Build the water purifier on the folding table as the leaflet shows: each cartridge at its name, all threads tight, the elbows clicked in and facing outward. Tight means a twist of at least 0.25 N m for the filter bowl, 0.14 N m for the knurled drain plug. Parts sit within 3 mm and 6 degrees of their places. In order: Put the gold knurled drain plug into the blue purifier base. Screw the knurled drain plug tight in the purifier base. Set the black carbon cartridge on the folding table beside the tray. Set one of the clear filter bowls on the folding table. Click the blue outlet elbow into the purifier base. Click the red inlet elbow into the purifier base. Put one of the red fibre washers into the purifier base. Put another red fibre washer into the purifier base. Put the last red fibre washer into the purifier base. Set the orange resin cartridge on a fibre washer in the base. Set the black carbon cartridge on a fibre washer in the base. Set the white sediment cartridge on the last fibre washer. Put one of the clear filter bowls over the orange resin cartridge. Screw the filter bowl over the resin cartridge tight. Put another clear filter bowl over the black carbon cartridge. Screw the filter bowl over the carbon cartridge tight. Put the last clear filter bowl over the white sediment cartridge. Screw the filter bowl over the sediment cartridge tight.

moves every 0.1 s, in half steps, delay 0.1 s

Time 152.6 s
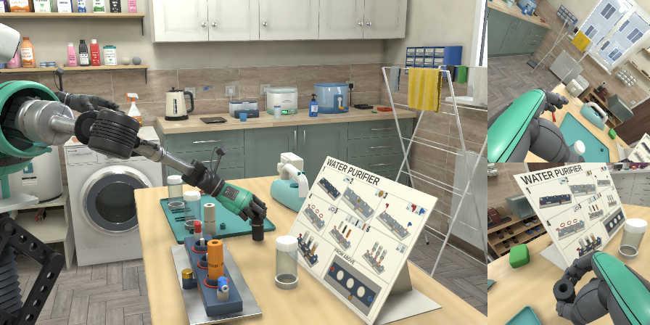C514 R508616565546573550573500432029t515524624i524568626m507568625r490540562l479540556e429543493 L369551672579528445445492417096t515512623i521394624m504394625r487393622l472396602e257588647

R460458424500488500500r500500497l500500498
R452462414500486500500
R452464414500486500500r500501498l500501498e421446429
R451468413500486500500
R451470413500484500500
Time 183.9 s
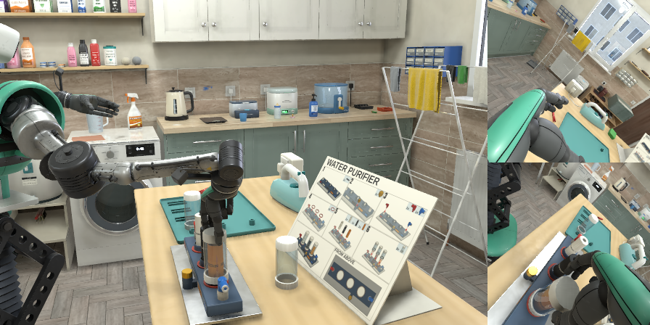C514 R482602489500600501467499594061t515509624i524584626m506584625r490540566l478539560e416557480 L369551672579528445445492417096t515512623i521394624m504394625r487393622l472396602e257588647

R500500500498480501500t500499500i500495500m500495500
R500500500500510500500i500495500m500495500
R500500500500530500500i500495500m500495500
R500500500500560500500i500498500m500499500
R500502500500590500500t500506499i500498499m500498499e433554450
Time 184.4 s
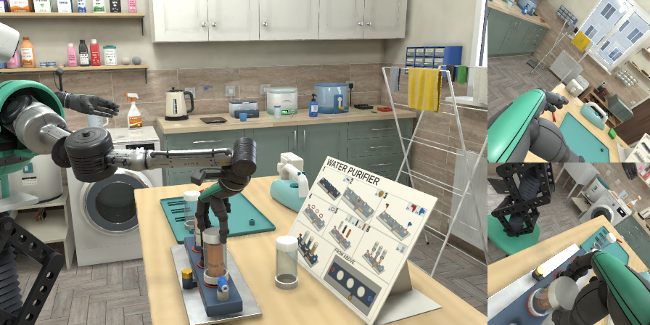C514 R482601489499600500443500582052t515510625i524577626m506577626r490540566l478539560e420553483 L369551672579528445445492417096t515512623i521394624m504394625r487393622l472396602e257588646

R502502499502604499500t500511499i499496499m500496498r500500497l501500498
R500500500502608499500t501514499i499494499m500494498
R500498500502608499500i499493499r500500497l501500497e406556464
R500498500503608501500t502513499i499492499m500492499r500500497
R501500502503608501500l501500498
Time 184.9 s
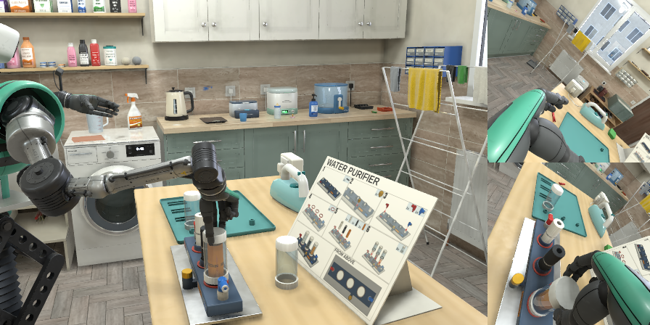C514 R483602489500600500528500596049t514513624i524576625m506576625r490540563l479539557e399567471 L369551672579528445445492417096t515512623i521394624m504394625r487393622l472396602e257588647

R499500503502608499500r500500497l500500498
R498500501500606500500l500500498e438544503
R498500501500606500500t503513499m500493498r500501497l500500498
R498500501500608500500
R498500501500608500500i499492499r500501498l500501498
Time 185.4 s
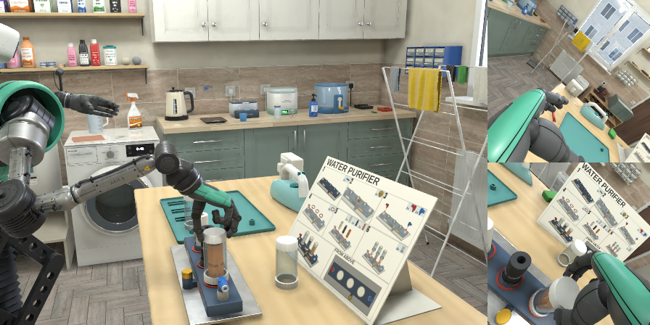C514 R483602489499600500595500532048t514513624i524576625m506576625r490540559l479539554e382577470 L369551672579528445445492417096t515512623i521394624m504394625r487393622l472396602e257588647

R498500501500608500500
R498500501500608500500
R498500501501608502500t503512499m500492498r500501499l500501499e559500521
R498500501499606503500
R500500500499606503500e582486531
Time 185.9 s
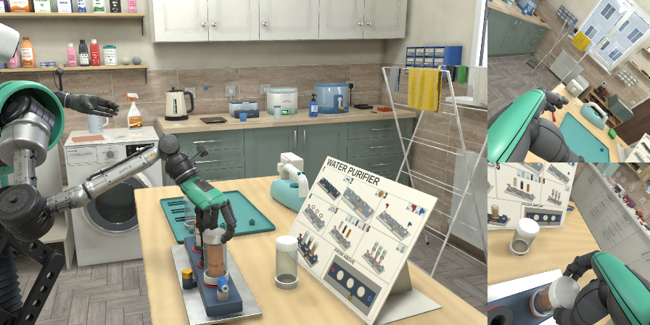C514 R483602488501600501580500440048t515513624i524576626m506576625r490541557l478541552e387580473 L369551672579528445445492417096t515512623i521394624m504394625r487393622l472396602e257588647

R500498500499602503500t502509499i499493499m500494499r500501499
R500496500499572503500t500503500i500498500m500498500r499500500e559468514
R501498502499536503500t499500500i500501500m500501500r500499500e533454489
R498498501499512503500t501499500i500502500m500502500
R498498501t502499500i500502500m500502500
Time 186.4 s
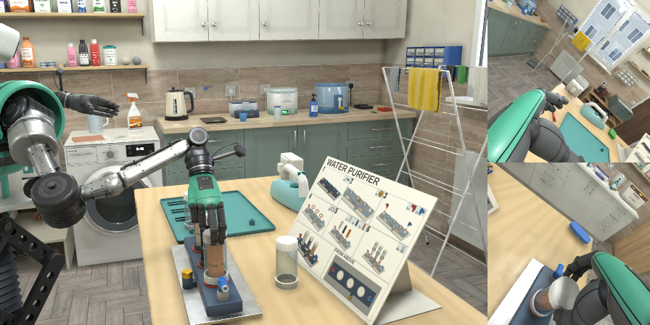C514 R483602488501600500521500402050t514511624i524577626m506577625r490542557l478541551e402574477 L369551672579528445445492417096t515512623i521394624m504394625r487393622l472396602e257588647

Rt501498500i500503500m500502500
Rt500495500i500507500m500507500r500500502l500499501
Rt500496500i500507500m500507500r500500504
Rt500498500r500499503l501499505
R500500500500492500500r500499506l501499504
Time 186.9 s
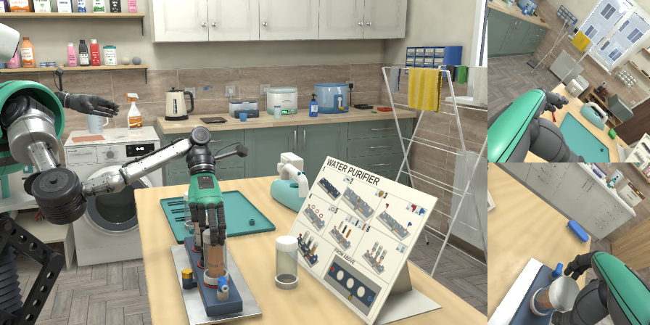C514 R483602488500600500520500402062t515507624i524584626m506584626r490541559l478540552e403573477 L369551672579528445445492417096t515512623i521394624m504394625r487393622l472396602e257588647

R498500501500456500500t500501500e465498478
R499502503499414498500r500500504l500500502
R496500502499392498500l500500502
R496498502499388498500r500500502
R498498501499386498500l500500502e426520485
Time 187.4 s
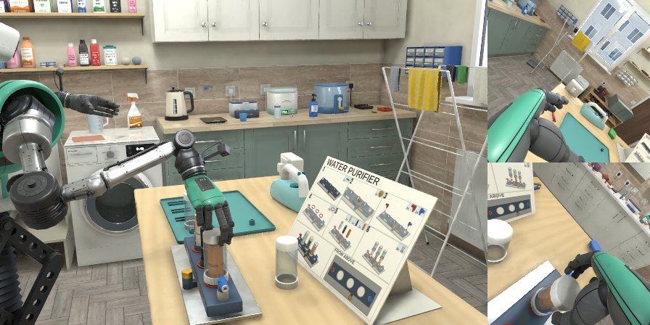C514 R483602489500600500565500424063t515508624i524586626m506586625r490540565l478539557e392574471 L369551672579528445445492417096t515512623i521394624m504394625r487393622l472396602e257588646

R501500502499386498500
R501500502501386497500
R500500500501388497500
R499500498501388497500
R500498500501388497500e541504512
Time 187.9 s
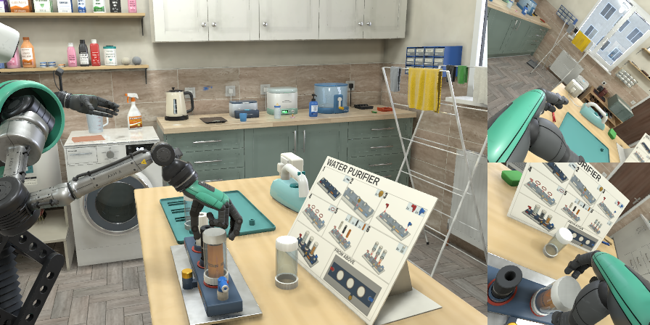C514 R483602489499600500599501515063t515508624i524586626m506586625r490540566l478539559e380575468 L369551672579528445445492417096t515512623i521394624m504394625r487393622l472396602e257588646

R500498500501386497500
R501498502502386499500
R500498500500386500500
R500498500500386500500
R500498500500388500500e597432530
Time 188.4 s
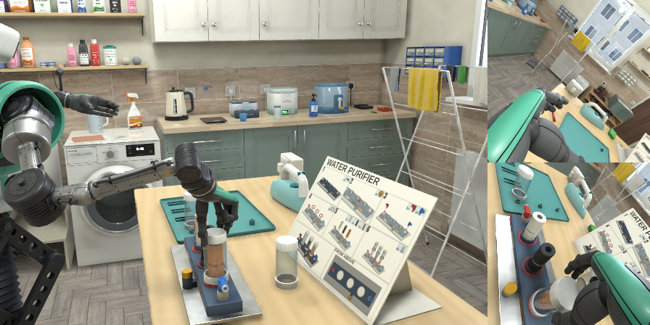C514 R482603489500600500539500592063t515508624i524586626m506586625r490540566l478539559e396570471 L369551672579528445445492417096t515512623i521394624m504394625r487393622l472396602e257588647

R500498500500388500500t500503500i499498500m500497500
R499498498498388501500t500505500i499496500m500495500
R499496498498394501500t500505500i500496500m500495500
R499496498498434501500t500504500i500496500m500495500
R499496498498480501500t500499500i500495500m500495500
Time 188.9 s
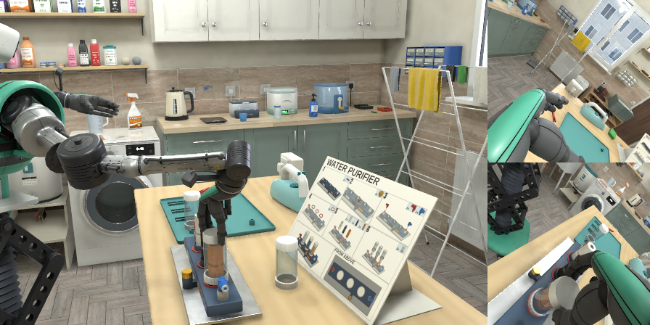C514 R482602489500600501444499583056t515511624i523583626m506581626r490540566l478539559e419553482 L369551672579528445445492417096t515512623i521394624m504394625r487393622l472396602e257588647

R497498499498510501500i500495500m500495500
R498500501500528500500i500495500m500495500e483510482
R500502500500560500500i500494500m500498500
R500502500500590500500i500494500m501500500
R500500500501604502500t501505500i500499500m500498499
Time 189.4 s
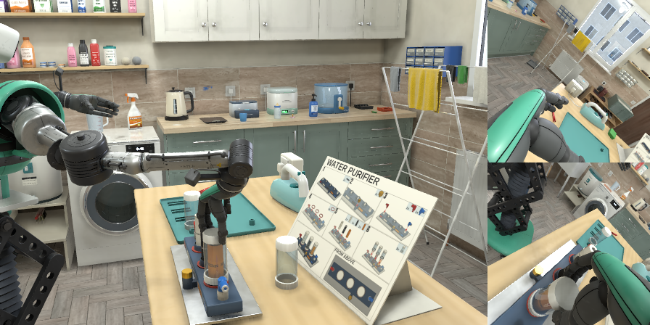C514 R482602489500600500447500585052t515509624i524576626m506576626r490540566l478539559e417554480 L369551672579528445445492417096t515512623i521394624m504394625r487393622l472396602e257588647

R502500499503608501500t501510499i499497499m500495498r500500498l501500499e409558456
R502500499502608499500t501514499i499494499m500492498r500500497l501500497
R500500500502608499500
R500500500502608499500r500500497l501500497
R500500500500606500500r500500497e427550498
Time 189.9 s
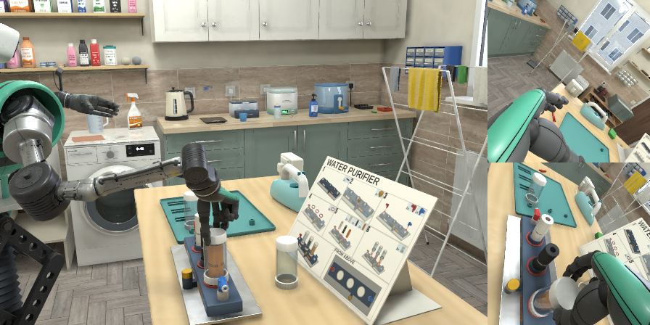C514 R483602489500600500546500589048t515512624i524575626m507576625r491540564l479539557e394569470 L369551672579528445445492417096t515512623i521394624m504394625r487393622l472396602e257588647

R500502500500606500500i499493498l500500498
R500502500502608499500r499500497l500500498
R499500498500608500500e472522506
R497500499501608502500m499491498r500501497l500501498
R497500499501608502500
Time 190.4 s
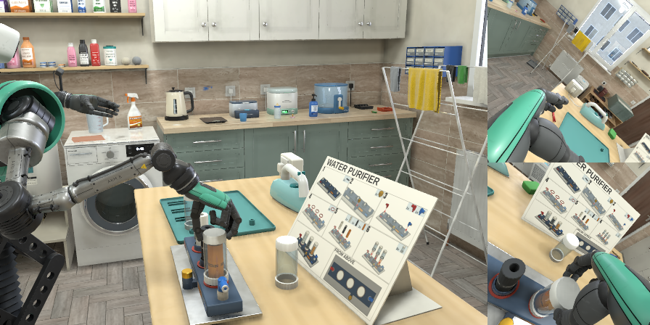C514 R483602489500600500599500513048t514513624i524575625m507577626r490540559l479540554e380578470 L369551672579528445445492417096t515512623i521394624m504394625r487393622l472396602e257588647

R497500499500608500500
R497500499498608501500r500501499l500501499e558494515
R497500499499608503500
R496500497499608503500e581486529
R496498497499602503500t500508499i499494499m500493498
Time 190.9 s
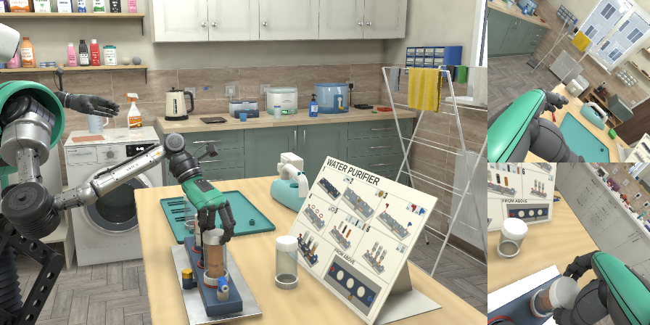C514 R483602488501600501567500426048t515513624i524575625m506577626r490541557l478541552e391580474 L369551672579528445445492417096t515512623i521394624m504394625r487393622l472396602e257588647

R497498499499570503500t500503500i500498500m500498500e558470515
R496498502499536503500t499500500i500501500m500501500e533460494
Rt500499500i500502500m500502500
R497498499499504503500t500499500i500502500m500502500
Rt500498500i500502500m500502500
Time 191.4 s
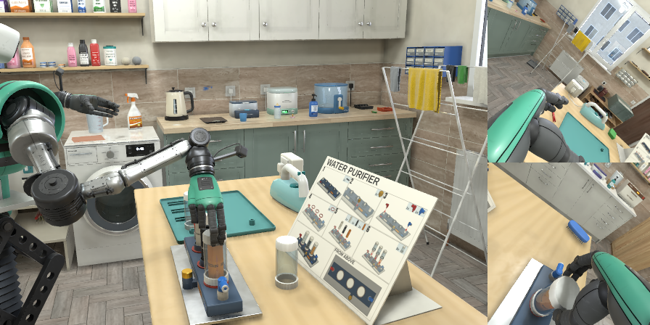C514 R483602488501600500520500402052t515511624i524577625m506579626r490541557l478541551e403574477 L369551672579528445445492417096t515512623i521394624m504394625r487393622l472396602e257588647

Rt500495500i500507500m500507500r500499502l500499501
Ri500507500r500500503l500500503
Rt500498500r500499503l500499503
R498500501500492500500r499501504l501497504
R499500503500454500500t500501500i499501500r499500504l501498503e465500478
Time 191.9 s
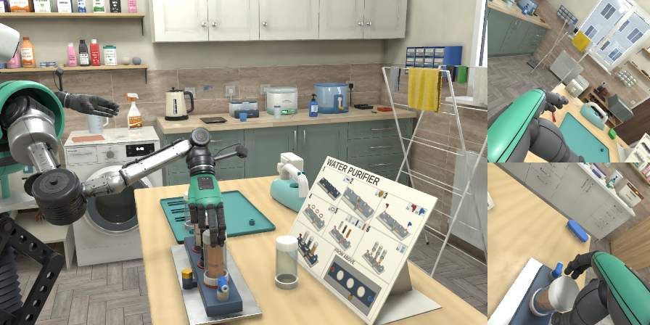C514 R483602488500600500519500402063t515507624i524585625m506585626r491541560l478541554e403573477 L369551672579528445445492417096t515512623i521394624m504394625r487393622l472396602e257588647

R499502503500414500500l501499503
R498500501499392498500r500500502e415504459
R498498501499388498500r500500502l500500502
R498498501499386498500e424522486
R501500502501386497500
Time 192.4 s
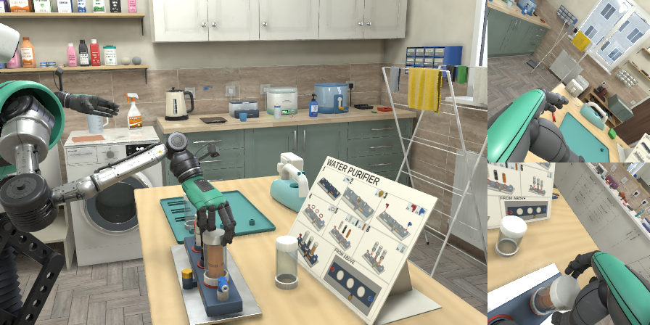C514 R483603489499600500579500438063t515508624i523586625m506586626r490541565l479538558e388574470 L369551672579528445445492417096t515512623i521394624m504394625r487393622l472396602e257588647

R501500502501386497500r500499501
R500498500501388497500
R500498500501388497500e512490498
R500498500501388497500e542504514
R500498500502386499500
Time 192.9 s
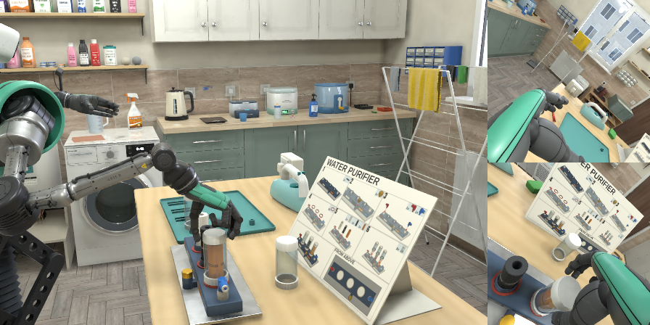C514 R482603489499600499594501534063t515508624i523586625m506586626r490540566l479538559e381574468 L369551672579528445445492417096t515512623i521394624m504394625r487393622l472396602e257588647

R500498500502386499500
R502496499502386499500
R500498500500388500500
R500498500500388500500e595430529
R499498498500388500500t500503500i500497500m500497500
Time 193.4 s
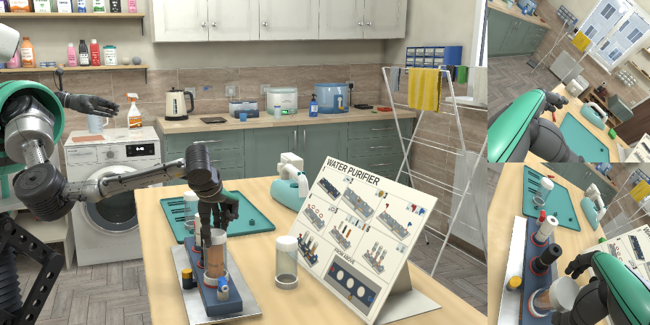C514 R482603489500600500520500598063t515508624i523586625m506586626r490540566l479538559e401568473 L369551672579528445445492417096t515512623i521394624m504394625r487393622l472396602e257588646

R499498498497386499500t500505500i500495500m500495500
R499498498497394499500i500495500m500495500
R499496498498434501500t500504500i500495500m500495500
R499496498498480501500t500499500i500495500m500495500
R497498499498510501500t500499500i500495500m500495500
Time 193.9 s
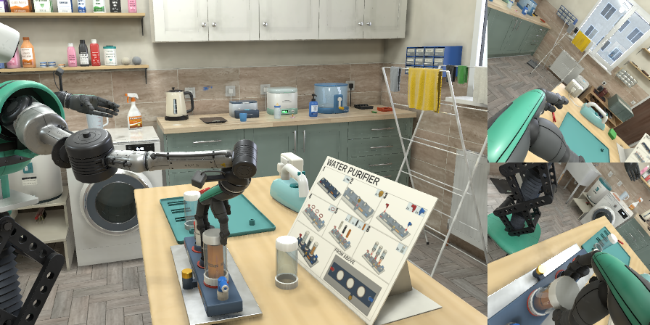C514 R482602489500600501436500577054t515511624i523580625m506580626r490540566l479538559e421552484 L369551672579528445445492417096t515512623i521394624m504394625r487393622l472396602e257588646

R498498501500528500500i500495500m500494500
R500502500501560502500t500503500i500499500m500498499e460530467
R503502501501590502500t500509500i500498500m500497499r500501498l500501499
R502502499500604500500t501514499i500496499m500495498r500500497l501500497
R500500500500608500500t501514499i499495499m500494498r500500497l501501497e406562455
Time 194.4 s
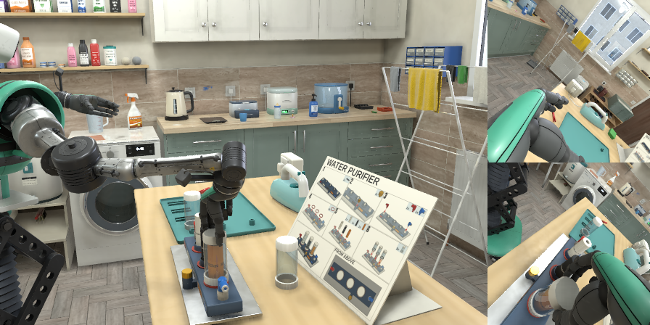C514 R482603489499600500471500596050t515511625i524576625m506577625r490540566l479539559e413558478 L369551672579528445445492417096t515512623i521394624m504394625r487393622l472396602e257588647

R500500500502608499500t501514498i499493499m500492498r500500497
R500500500503608501500r500500497l501501498
R501500502503608501500t502513498r500500497l500500498
R499500503502606499500t503513499r500500497l500500498
R498500501500606500500e438542503
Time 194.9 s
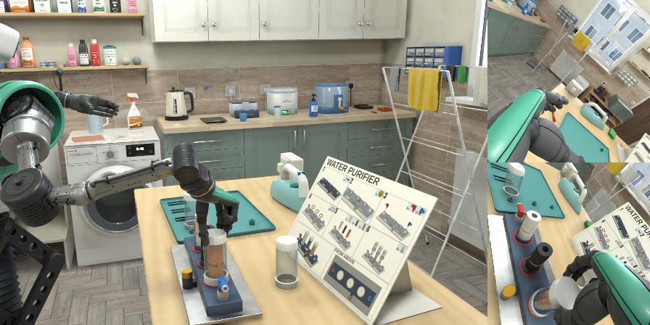C514 R483603489499600500562500578048t514513624i524575625m506576625r490540561l479540555e390572469 L369551672579528445445492417096t515512623i521394624m504394625r487393622l472396602e257588647

R498502501500606500500r500501497l500501498
R498502501500608500500
R498500501500608500500
R498500501501608502500i499492499r500501499l500501499
R498500501501608502500
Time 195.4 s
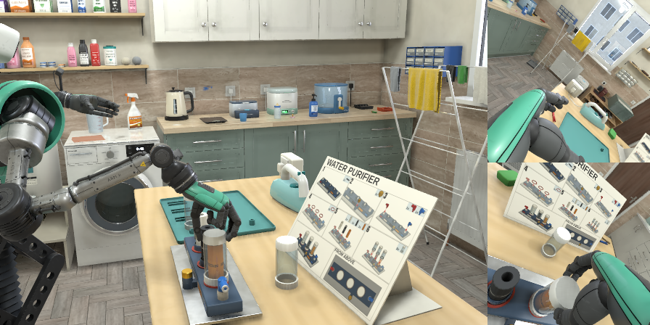C514 R483603489500600500600500493048t514513624i524576625m506577625r490541557l478541552e380579471 L369551672579528445445492417096t515512623i521394624m504394625r487393622l472396602e257588647

R498500501501608502500e558500519
R498500501499608503500t503512499r500501499
R498500501499608503500e584486530
R499500498499602503500t502509499i499494499m500493499
R499498498497570504500t500503500i500498500m500498500e559472516
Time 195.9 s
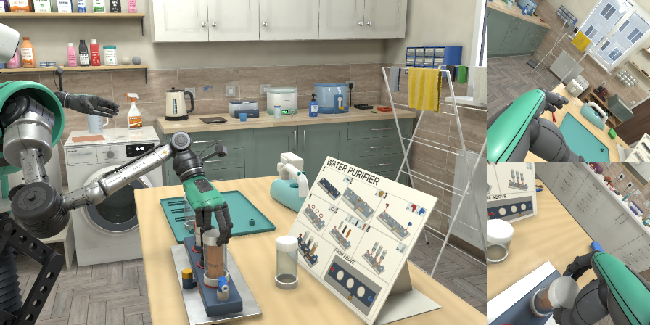C514 R483603488501600501559500419048t515513624i524576626m507577625r490542556l478542551e395580476 L369551672579528445445492417096t515512623i521394624m504394625r487393622l472396602e257588647

R498498501497536504500t499500500i500501500m500501500r500499501e533460494
Rt500499500i500502500m500502500
Rt501499500i500502500m500502500
R500498500501500502500t501498500i500503500m500502500
Rt500495500i500507500m500506500r500500501l500499501
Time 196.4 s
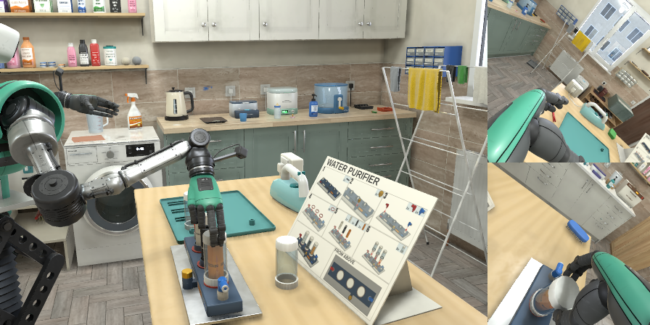C514 R483603488501600499520499402053t515511624i524578626m507579626r490541557l478542551e403574478 L369551672579528445445492417096t515512623i521394624m504394625r487393622l472396602e257588647

Ri500507500m500506500r500500503l500499504
Rt500498500m500505500r500499504l500499503
R498500501500492500500l501499506
R499502503500454500500r500499505l501499504e465500478
R499502503500414500500t500501500l501499504
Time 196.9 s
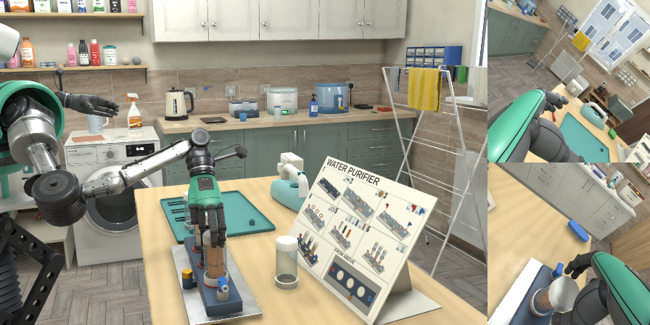C514 R483603488500600500522500402064t515507624i524586626m507586626r490541561l478540556e402574477 L369551672579528445445492417096t515512623i521394624m504394625r487393622l472396602e257588647

R498500501500392500500r500501503e417502458
R498498501499388498500r500500502l500500501
R498498501499388498500e424522486
R501500502499386498500
R501500502501386497500
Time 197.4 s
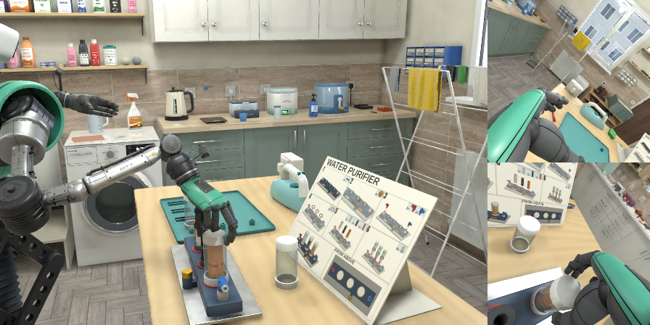C514 R483603489499600500590501456063t515508624i524586626m507586626r491540566l479539560e384576470 L369551672579528445445492417096t515512623i521394624m504394625r487393622l472396602e257588647

R500500500501388497500
R499498498501388497500
R499498498501386497500e541502512
R500498500501386497500
R501498502502386499500
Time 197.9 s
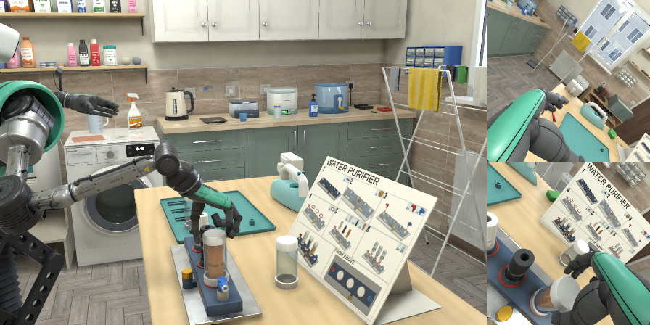C514 R482603489499600499585501553063t515508624i524586626m507586626r491540566l479539560e384575469 L369551672579528445445492417096t515512623i521394624m504394625r487393622l472396602e257588647

R500498500502388499500
R500498500502388499500
R499498498500388500500e596430528
R499498498498386501500t500502500i499498500m500497500
R499498498498386501500t500505500i499496500m500495500
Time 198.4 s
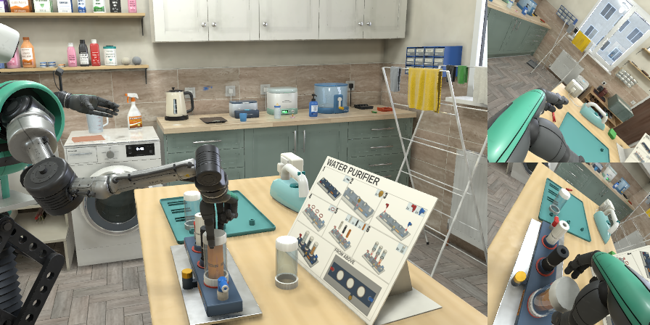C514 R482603489500600501500499600063t515508624i524586626m507586626r491540566l479539560e405564474 L369551672579528445445492417096t515512623i521394624m504394625r487393622l472396602e257588647

R499496498498396501500i500496500m500495500
R499496498498434501500t500504500i500496500m500495500
R499498498498474501500t500499500i500495500m500495500
Ri500495500m500494500
Ri500495500m500494500
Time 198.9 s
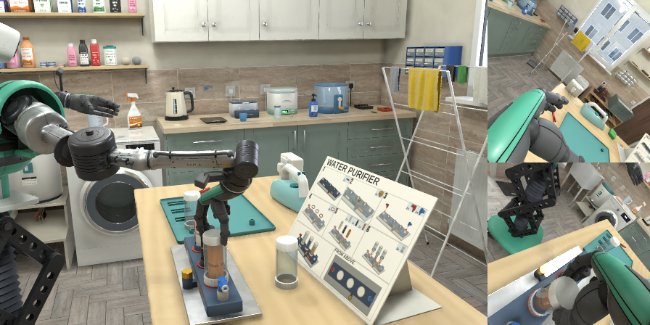C514 R482603489499600501435499576054t515511625i524581626m507579626r491540566l479539560e421551484 L369551672579528445445492417096t515512623i521394624m504394625r487393622l472396602e257588647

R500500500500506500500i500494500m500500499
R501502502500538500500i500498500
R501502502500574500500t500509499i500496499m500494498r500500499l500500499e447542456
R501500497500594500500t501519498i499492498m499490498r500500497l500500497
R499498498500596500500t503525496i499488497m499488497l501500497
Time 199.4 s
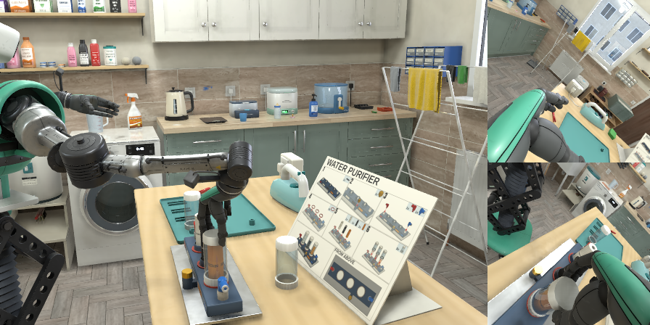C514 R482603489500600500456500590050t514510624i524575626m507576625r491540566l479539559e416556480 L369551672579528445445492417096t515512623i521394624m504394625r487393622l472396602e257588647

R500498500502596499500r500500497
R498498501503596501500t504524497i498486498m500487497r500500497l501501498e414550466
R498498501503598501500l500500498
R498500501501598502500t504524496r499500497l500500498
R498500501500596500500t505524496l500500498
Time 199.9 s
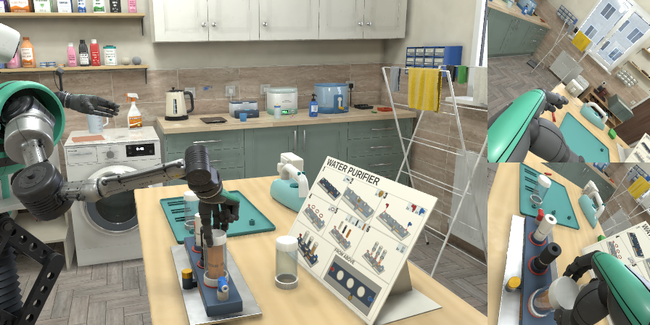C514 R483603489500600500541500591047t513512624i524575626m506575625r491540561l479540555e396569470 L369551672579528445445492417096t515512623i521394624m504394625r487393622l472396602e257588647

R496500502502592499500r500501497l500501498
R496500502502578499500e453532505
R496500502502564499500r500501498l500501498
R496500502500556500500e482522509
R496500502500554500500
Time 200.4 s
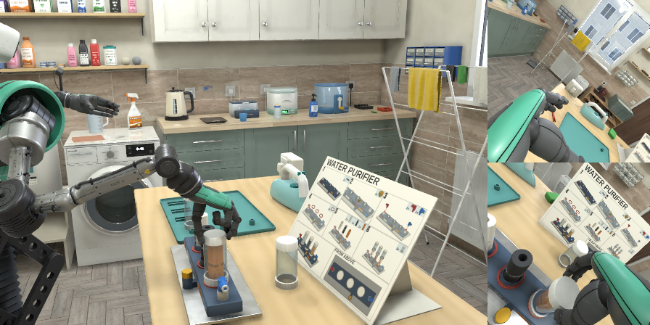C514 R483603489500600501592499539047t513513624i524575626m506575625r490541557l479541552e382577470 L369551672579528445445492417096t515512623i521394624m504394625r487393622l472396602e257588646

R497500504501552502500t505523496i499486497r500502499l500501499
R497500504501552502500
R497500504498552501500
R497500504498552501500
R497500504501554502500
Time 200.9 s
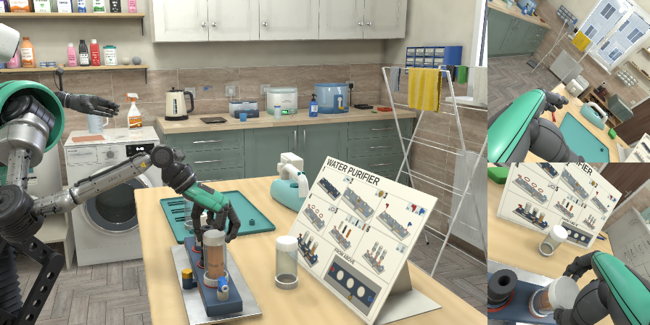C514 R483603488501600500600499492047t514513624i524575626m506575625r490543556l478542551e380580471 L369551672579528445445492417096t515512623i521394624m504394625r487393622l472396602e257588647

R497498504501554502500
R497498504500552500500
R497498504498552501500
R498498505499552503500e536488504
R498498505501554502500
